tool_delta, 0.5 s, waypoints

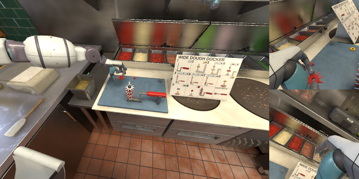R 272 40 473, 0 100 0, 25 1 97, 119, tips 21 -14 152, 30 130 154, 6 130 155. L -104 477 558, 24 96 -17, -67 4 -74, 12, tips 25 -34 134, 26 -79 136, 9 -54 80. Base. Head 14 48. Camera 1500, 0 74 67, 100 0 0

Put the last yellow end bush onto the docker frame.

R500500499499500500500 L599525439505502482488t500493497i501509496m500499499 B500500500 E500499
